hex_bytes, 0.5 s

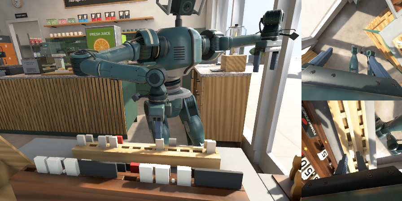R 17 296 529, 0 100 0, 16 0 99, 26. L 518 108 750, 0 100 0, -91 0 -42, 110. Base. Camera 414, -1 30 95, 100 5 0

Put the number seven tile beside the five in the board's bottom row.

7FE7FD8EE800800800C42800800800800800800000800800800
